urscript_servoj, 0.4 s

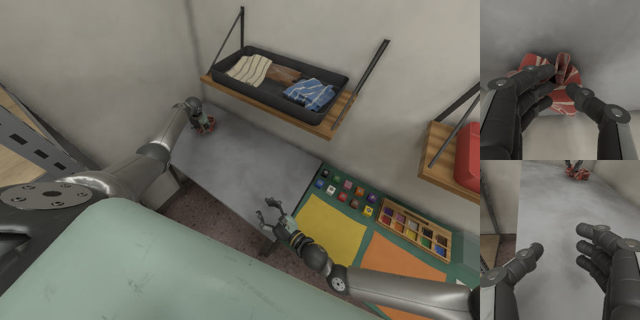R joints 46 40 -123 106 40 -6 117, 387 32 81, 48 82 -30, 87 -42 26, 40, tips 0 -30 145, 23 28 147, 0 28 147, -23 28 147. L joints 40 25 -1 43 -25 -60 -32, 716 519 61, 34 21 -92, -70 71 -10, 13, tips 0 16 144, 23 -15 146, 0 -15 146, -23 -16 146. Torso joints 789. Base. Head 23 54. Camera 122 29 765, 53 22 -82, 39 -92 0
servoj([0.8016, 0.6997, -2.1454, 1.8552, 0.7016, -0.1126, 2.0461]) # right
rq_move(174) # right
set_thumb([0.000, -0.030, 0.145]) # right
set_index([0.023, 0.028, 0.147]) # right
set_middle([0.000, 0.028, 0.147]) # right
set_ring([-0.023, 0.028, 0.147]) # right
servoj([0.6988, 0.4435, -0.0209, 0.7473, -0.4336, -1.0401, -0.5554]) # left
rq_move(228) # left
set_thumb([0.000, 0.016, 0.144]) # left
set_index([0.023, -0.015, 0.146]) # left
set_middle([0.000, -0.015, 0.146]) # left
set_ring([-0.023, -0.016, 0.146]) # left
set_torso([0.789])
set_base([0.000, 0.000, 0.0000])
set_head([0.3971, 0.9499])

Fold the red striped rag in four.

rq_move(172) # right
servoj([0.7033, 0.4427, -0.0253, 0.7316, -0.4260, -1.0289, -0.5597]) # left
rq_move(236) # left
set_thumb([0.000, 0.015, 0.145]) # left
set_index([0.023, -0.014, 0.147]) # left
set_middle([0.000, -0.014, 0.147]) # left
set_ring([-0.023, -0.015, 0.147]) # left
set_head([0.3946, 0.9482])
